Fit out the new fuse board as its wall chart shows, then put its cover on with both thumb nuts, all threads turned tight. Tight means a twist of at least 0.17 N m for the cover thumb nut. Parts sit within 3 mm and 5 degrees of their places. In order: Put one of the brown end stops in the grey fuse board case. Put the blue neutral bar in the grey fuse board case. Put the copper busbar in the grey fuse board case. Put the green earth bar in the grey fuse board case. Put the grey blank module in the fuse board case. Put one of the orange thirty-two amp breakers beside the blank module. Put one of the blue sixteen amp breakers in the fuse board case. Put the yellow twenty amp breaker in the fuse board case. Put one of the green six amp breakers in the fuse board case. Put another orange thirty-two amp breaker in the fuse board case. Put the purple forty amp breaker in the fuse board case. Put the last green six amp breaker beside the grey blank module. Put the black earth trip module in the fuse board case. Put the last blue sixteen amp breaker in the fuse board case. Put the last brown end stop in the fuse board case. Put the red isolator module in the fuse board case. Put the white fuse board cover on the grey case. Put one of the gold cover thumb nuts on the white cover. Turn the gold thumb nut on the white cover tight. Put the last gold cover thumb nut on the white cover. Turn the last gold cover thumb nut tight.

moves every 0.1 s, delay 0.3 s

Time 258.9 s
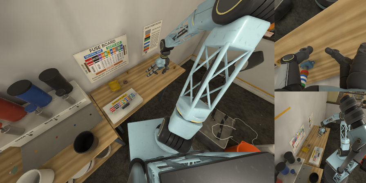C556 R557661413501600500402501480041t500463675i530623659m500528677r470621661e569516325

R551500543501484501500i500505496
R552500543500483501500i500503497r500503497
R551502542500483501500
R549505542500484501500i500504496
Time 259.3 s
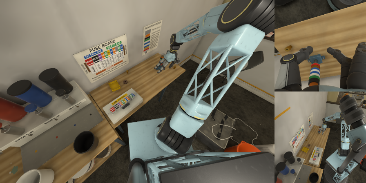C556 R578661431499600499410499457046t500464675i530620661m500533678r470623659e585526334

R544510538500486501500i500503497r500503497
R539517533500487500500
R527521523500491500500
R513519512501495500500i500503497
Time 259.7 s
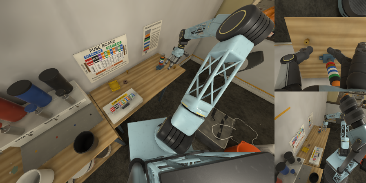C556 R599662448497600497423496436046t500464675i530620661m500533678r470622659e598541345

R502513503
R499507500501500499500i500503497
R499503500i500506494
hold
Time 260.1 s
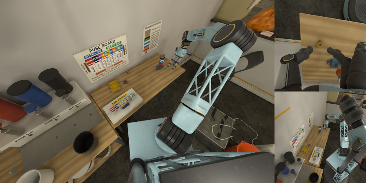C557 R609670456496600496431495428046t500464675i530619662m500533678r470622659e605554353

hold
hold
hold
R500507499t500503500m500497500r500502498
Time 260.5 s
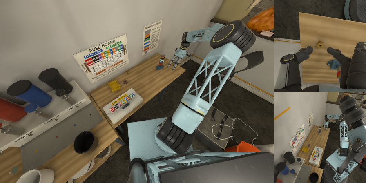C556 R609671456497600497431496428046t500464675i530618662m500533678r470622659e605555353

R501513498t500504500m500496500
R501517498500499500500
R500514499t500504500m500496500r500503497
R500509499t500504501m500496501
R500505500m500496501
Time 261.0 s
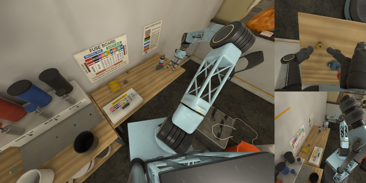C556 R609674456497600497431496428042t500466675i530619662m500531678r470622660e606556354

Rt500504500m500496500
Rt500505500m500494500
Rt500505500m500494500
Rt500505500m500495500
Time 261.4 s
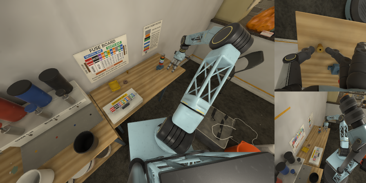C556 R609678456497600497431496428033t500470676i530619662m500527678r470621660e606557354

Rt500505500m500499500
Rt500501500m500498499
Rt500503499i500505496m500492497r500503498
Rt500506498i500501499m500485495r500499501
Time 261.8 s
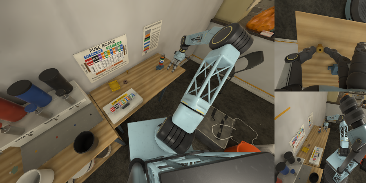C556 R609678456497600497431496428023t500475676i530619662m500521679r470621660e606557355

R500499499t500509497i500496503m500483494r500494505
R500493499i500492506m500485495r500492506
R499484499t500510496i500493505r500491507
R494470496500498500500i500497502r500493505
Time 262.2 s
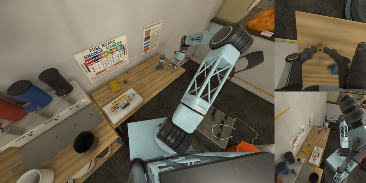C556 R609678456497600497431496428021t500476676i530620661m500520678r470622660e606557355

R487460489500495500500i500499500r500492505
R474461478500491500500
R463471468500487500500r500494504
R455483462500484500500i500504497r500493504
